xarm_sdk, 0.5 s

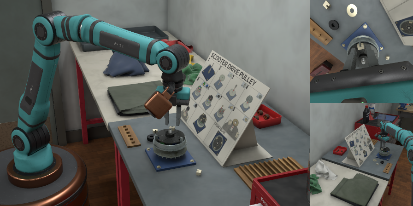R 771 -323 121, 0 0 -100, 100 1 0, 26. Base. Camera 942 -1606 786, -16 89 -42, 98 17 -1
arm.set_servo_cartesian([770.7, -322.9, 121.0, -179.9, 0.1, 90.6])
arm.set_gripper_position(202)
base.move(0.0, 0.0, 0.0)

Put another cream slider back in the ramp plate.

arm.set_servo_cartesian([825.3, -375.0, 123.7, -180.0, -0.1, 128.1])
base.move(0.0, 0.2, 0.0)
